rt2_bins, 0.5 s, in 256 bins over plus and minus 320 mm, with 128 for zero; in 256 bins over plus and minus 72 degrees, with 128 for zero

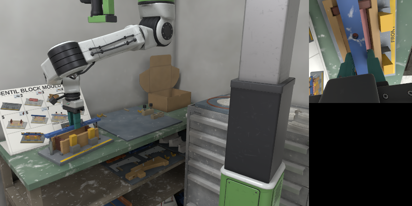R 656 186 113, 0 0 -100, -100 -3 0, 25. Base. Camera -297 795 515, 60 -75 -27, -78 -62 0

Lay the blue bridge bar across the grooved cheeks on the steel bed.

0 128 128 120 128 128 128 255 128 128 128
